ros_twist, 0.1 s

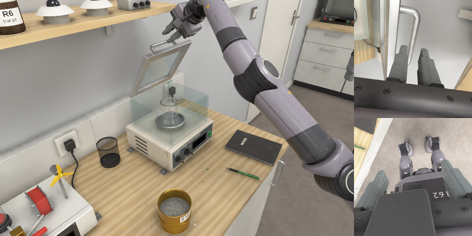R 340 28 395, 0 0 -100, 0 -100 0, 94. L 545 625 478, 55 54 -63, 45 45 78, 21. Camera -318 659 708, 83 -6 -55, -7 -100 -1

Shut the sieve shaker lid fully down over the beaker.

right_twist: {linear: {x: 0.000, y: 0.000, z: 0.000}, angular: {x: 0.00, y: 0.00, z: 0.00}}
right_gripper: {position: 0.094}
left_twist: {linear: {x: 0.036, y: 0.036, z: -0.034}, angular: {x: 0.00, y: 0.00, z: 0.00}}
left_gripper: {position: 0.021}
